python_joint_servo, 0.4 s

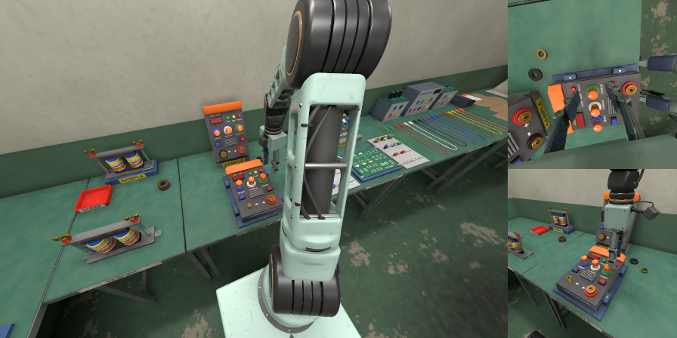R joints 25 23 6 108 -3 50 -114, 459 -158 152, -1 0 -100, -99 -10 1, 60. Torso joints 323. Base. Camera -5 105 681, 64 -26 -72, -37 -93 0
arm.servo_j([0.433, 0.405, 0.097, 1.882, -0.050, 0.867, -1.987])
arm.gripper.move(0.060)
torso.move(0.323)
base.move(0.000, 0.000, 0.000)

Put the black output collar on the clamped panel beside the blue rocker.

arm.servo_j([0.414, 0.581, 0.052, 1.604, -0.032, 0.964, -1.833])
